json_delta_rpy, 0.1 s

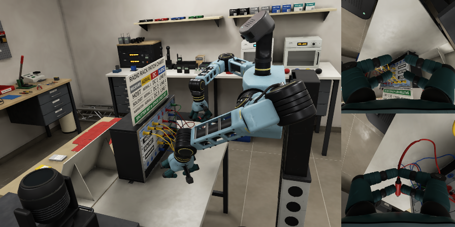R 361 -159 1003, -6 -6 -100, 78 62 -9, 0, tips 19 -6 108, 19 7 108, -19 12 108, -19 -11 107. L 315 364 1045, 34 -43 -84, 79 61 1, 21, tips 19 18 109, 19 -19 109, -19 -19 109, -19 19 109. Base. Camera 15 1094 1607, 36 -85 -38, -93 -36 -8

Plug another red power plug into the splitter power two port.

{"right": {"position": {"x": 18.1, "y": 5.2, "z": 8.8}, "rotation": {"roll": -1.6, "pitch": 0.8, "yaw": 9.5}}, "left": {"grip": 0.18}}
